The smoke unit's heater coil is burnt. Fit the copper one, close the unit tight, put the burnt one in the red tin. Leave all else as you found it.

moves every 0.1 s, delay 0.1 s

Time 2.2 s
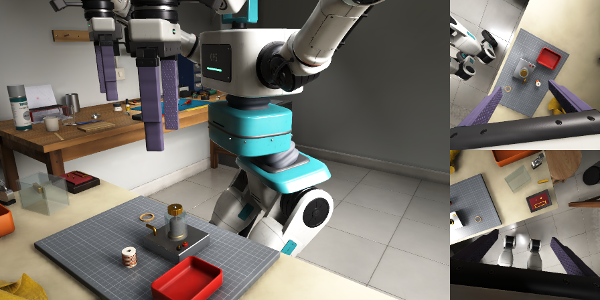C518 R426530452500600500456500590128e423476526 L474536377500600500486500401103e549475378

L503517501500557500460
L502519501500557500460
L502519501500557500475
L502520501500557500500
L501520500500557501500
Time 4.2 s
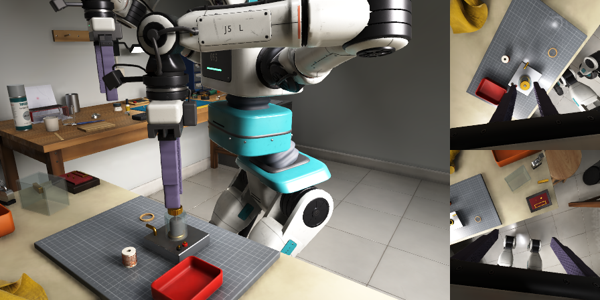C518 R426530452500600500456500590128e423475526 L476565378501600500493500600042e551492371

L500508500500500501460
L500503500500500501460
L500500500500500500460
hold
L500500500500500500464
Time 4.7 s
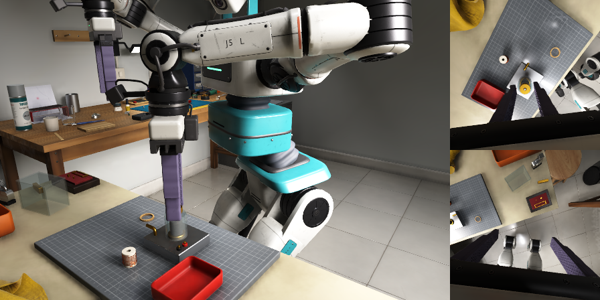C518 R426530452500600500456500590128e423475526 L476569378500600500493500600036e551494370

L500500500
L500500500500499500500
L500501500500496500500
L500502500500489500500e500504499
L500502500500470500500
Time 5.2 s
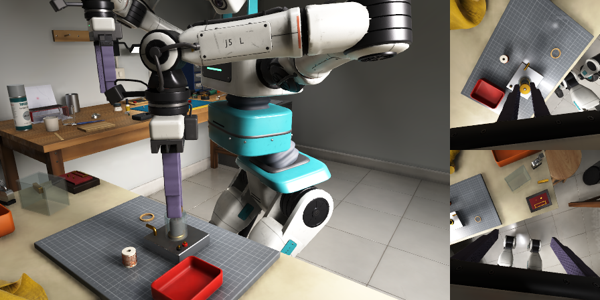C518 R426530452500600500456500590128e423475526 L476569378500600500489500599025e551494370

L500502500500452500500
L500502500500444500500
L500502500500442500500
L500502500500442500500
L500501500500442500500e501501500
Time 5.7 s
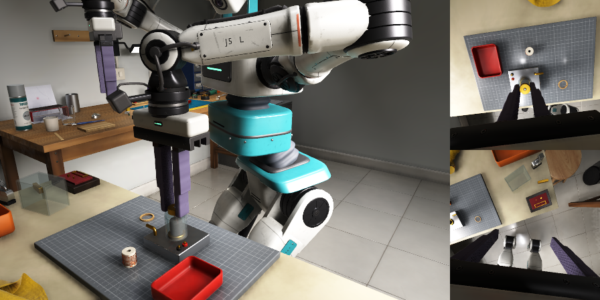C518 R426530452500600500456500590128e423475526 L476569378500600500413500549024e550493371

L500501500500442500500
L500501500500442500500
L500500500500442500500
L500500500500442500500
L500500500500442500500
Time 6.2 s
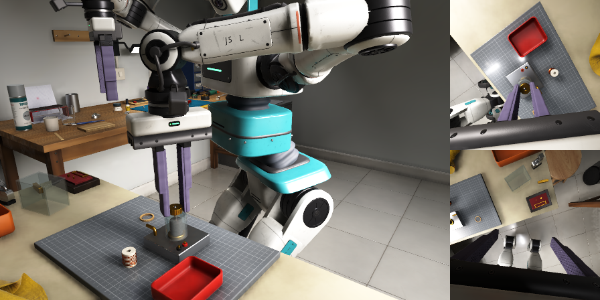C518 R426530452500600500456500590128e423476526 L476569378500600500417500444024e550492371

L500500500500442500500e500499500
L500500500500443500500
L500500500500443500500
L500500500500442500500
L500500500500442500500
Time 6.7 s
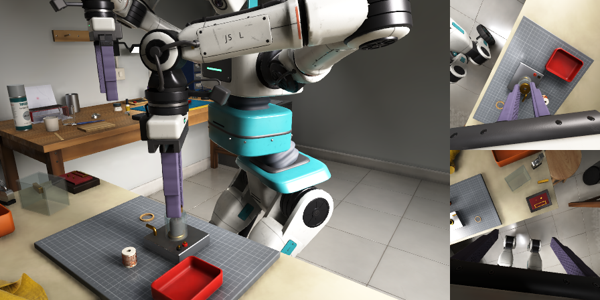C518 R426530452500600500456500590128e423476526 L476569378500600500513500401024e550489372

L500500500500443500500e500497501
L500500500500443500500
L500500500500442500500
L500500500500442500500
L500500500500443500500e499495502
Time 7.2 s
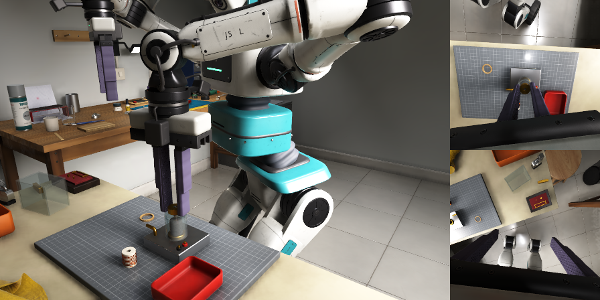C518 R426530452500600500456500590128e423476526 L476569378500600500595500468024e550487373

L500500500500443500500
L500500500500442500500
L500500500500442500500
L500500500500442500500e498494502
L500500500500447500510
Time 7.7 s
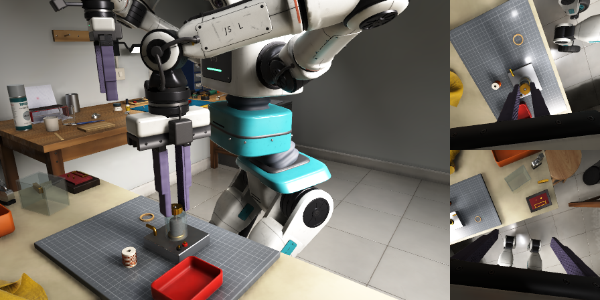C518 R426530452500600500456500590128e423476526 L476569378500600500571500570024e549482374

L500500500500467500500
L500500500500488500500
L500499500500497500500
hold
L500500500
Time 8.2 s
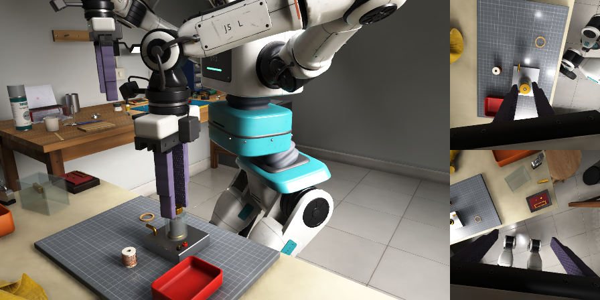C518 R426530452500600500456500590128e423476526 L476569378500600500536500593034e549481375

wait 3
L500500500500525500500
L500500500500550500500
L500500500500558500500
L500500500500559500500
L500500500500559500500
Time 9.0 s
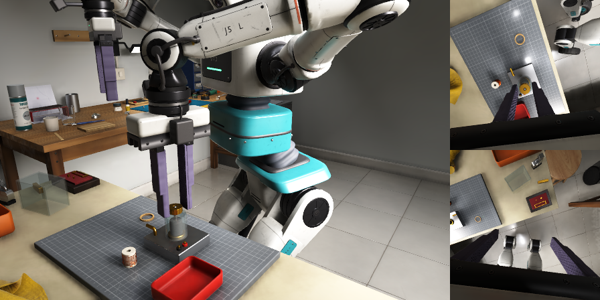C518 R426530452500600500456500590128e423476526 L476569378500600500583500556034e549483374

L500500500500558500500
L500500500500558500500
L500500500500558500500e501508497
L500500500500558500500
L500500500500559500500
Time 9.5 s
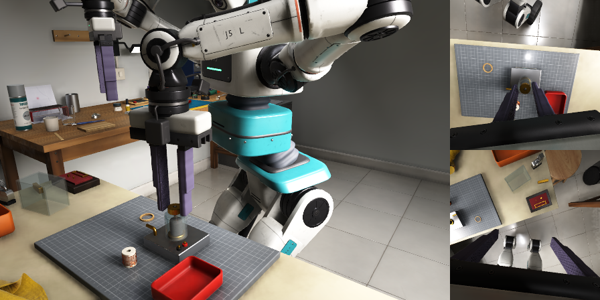C518 R426530452500600500456500590128e423475526 L476569378500600500586500450034e550487372

L500500500499559500500
L500501500499558500500
L500501500500558500500e500507498
L500500500500558500500
L500500499500558500500
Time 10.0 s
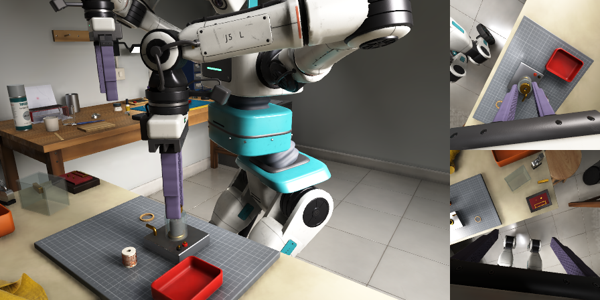C518 R426530452500600500456500590128e423475526 L476569378500600500491500400034e550490371

L500499500500559500500
L500500500500559500500
L500500500500558500500e500505499
L500500500500558500500
L500500500500558500500
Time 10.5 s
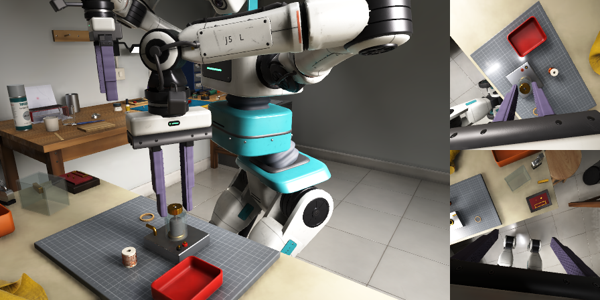C518 R426530452500600500456500590128e423476526 L476569378500600500406500465034e550492371

L500500500500558501500
L500500500500554501466
L500501500500534500500
hold
hold
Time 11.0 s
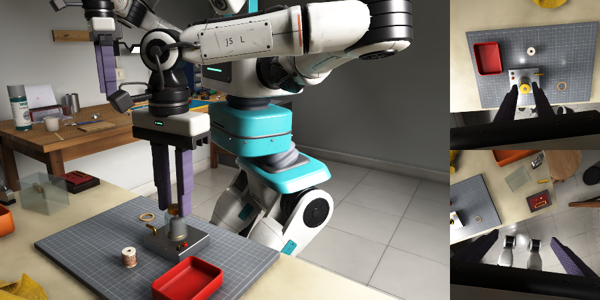C518 R426530452500600500456500590128e423476526 L476569378500600500417500556026e551493371

L500500500500496500500
L500500500500475500500e501503499
L500500500499453500500
L500500500500443500500
L500500500500442500500
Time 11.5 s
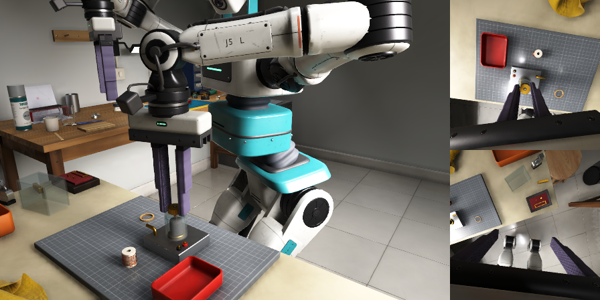C518 R426530452500600500456500590128e423475526 L476569378500600500403500524025e551493371

L500500500500442500500
L500500500500441500500
L500500500500441500500e499497501
L500500500500442500500
L500499500500442500500
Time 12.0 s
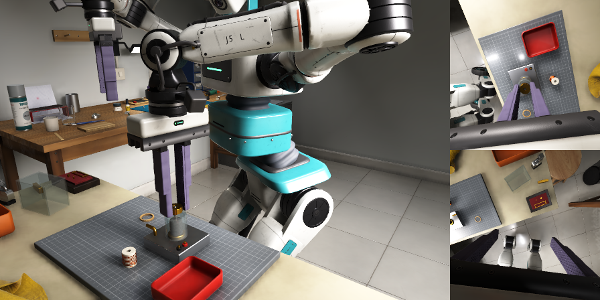C518 R426530452500600500456500590128e423476526 L476569378500600500437500422025e551491371

L500499500500441500500e499499500
L500500500500441500500
L500500500500442500500
L500500500500442500500
L500500500500441500500
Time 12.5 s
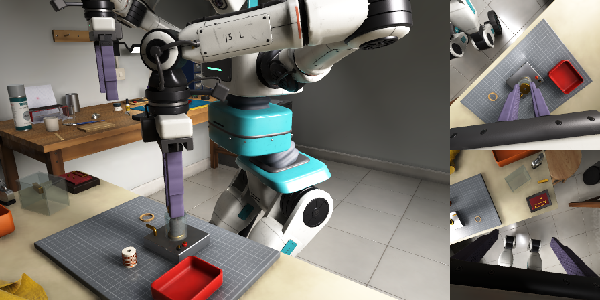C518 R426530452500600500456500590128e423475526 L476569378500600500543500410025e550489372

L500500500500441500500
L500500500500442500500
L500500500500442500500e500497501
L500500500500442500500
L500500500500441500500
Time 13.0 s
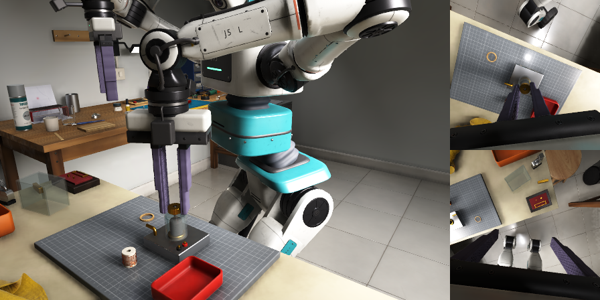C518 R426530452500600500456500590128e423475526 L476569378500600500600500499025e549486373

L500500500500441500500
L500500500500442500500
L500500500500446500510
L500499500500466500509
L500499500500488500500
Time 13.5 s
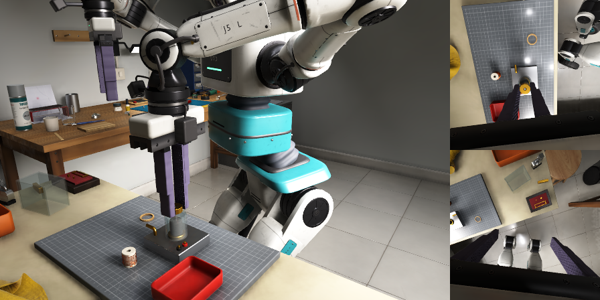C518 R426530452500600500456500590128e423475526 L476569378500600500546500589025e548481375

hold
L500499500500500500500
hold
hold
hold
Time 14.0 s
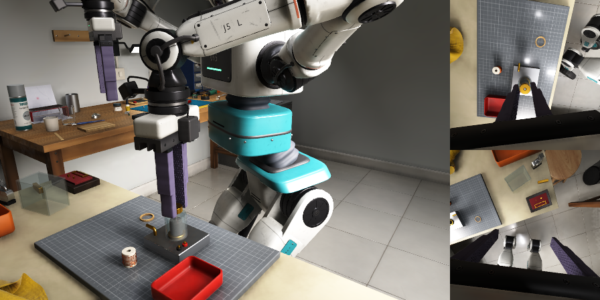C518 R426530452500600500456500590128e423475526 L476569378500600500536500593034e548480375

hold
L500501500500525500500
L500501500500550500500
L500500500500557500500
L500500500500558500500
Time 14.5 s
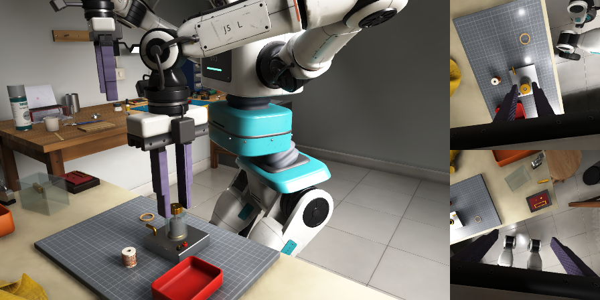C518 R426530452500600500456500590128e423475526 L476569378500600500575500566034e549482374

L500500500500559500500e503511496
L500500501500558500500
L500500500500558500500
L500500500500559500500
L500500500500558500500
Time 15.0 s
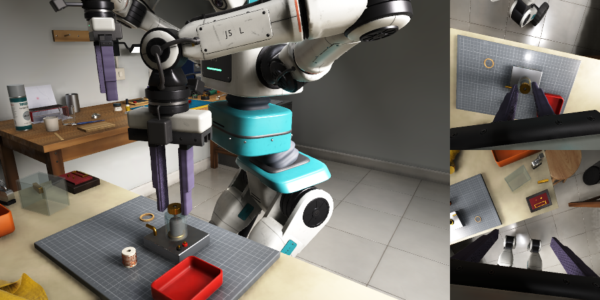C518 R426530452500600500456500590128e423476526 L476569378500600500592500460034e550487373

L500500500500558500500
L500500500500559500500e500507498
L500500500500558500500
L500501500500558500500
L500500500499559500500
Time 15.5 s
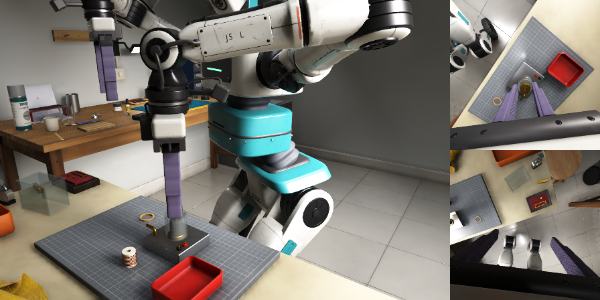C518 R426530452500600500456500590128e423476526 L476569378500600500504500400034e550490372

L500500500499558500500
L500500500500558500500
L500500500500558500500e501507498
L500500500500558500500
L500500500500559500500
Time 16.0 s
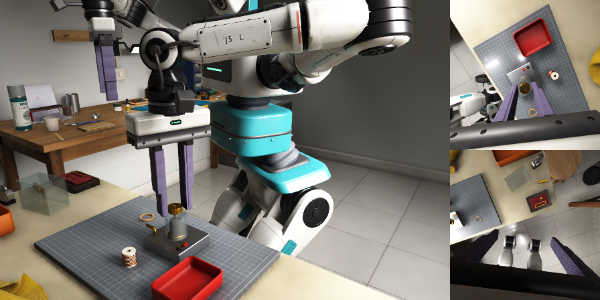C518 R426530452500600500456500590128e423476526 L476569378500600500412500453034e550492371

L500500500500559500500
L501500500500558500500
L500500500500554500466
L500500500500534500500
hold
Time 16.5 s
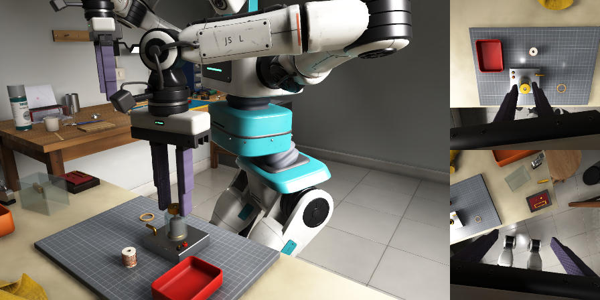C518 R426530452500600500456500590128e423476526 L476569378500600500415500553034e550493371

L500500500500501501500
hold
hold
L500500500500496500500
L500500500500475500500e500503499
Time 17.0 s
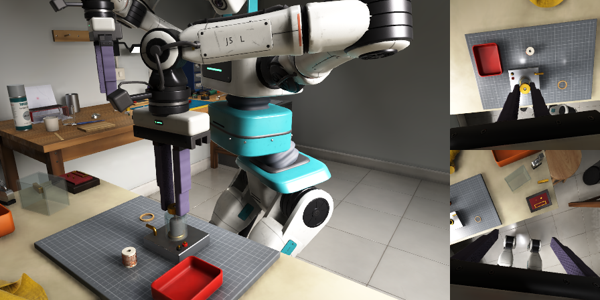C518 R426530452500600500456500590128e423476526 L476569378500600500417500556024e551493371

L500500500500453500500
L500500500500443500500
L500500500500442500500
L500500500500442500500
L500500500500441500500
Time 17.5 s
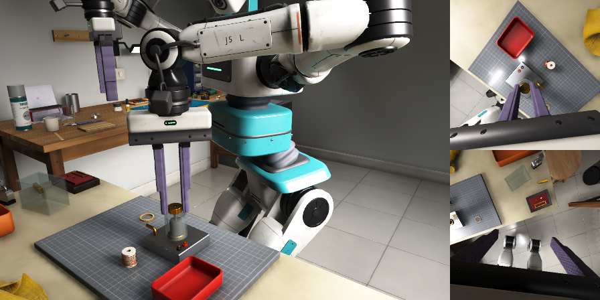C518 R426530452500600500456500590128e423475526 L476569378500600500405500467024e551492371

L500500500500441500500e500500500
L500500500500442500500
L500500500500442500500
L500500500500441500500
L500500500500441500500
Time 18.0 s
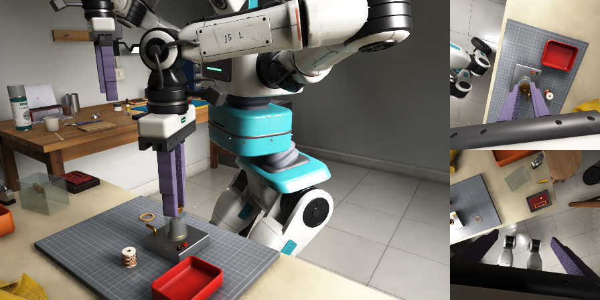C518 R426530452500600500456500590128e423475526 L476569378500600500489500401024e550490371

L500500500500442500500
L500500500500442500500e501498501
L500500500500442500500
L500500500500441500500
L500500500500441500500
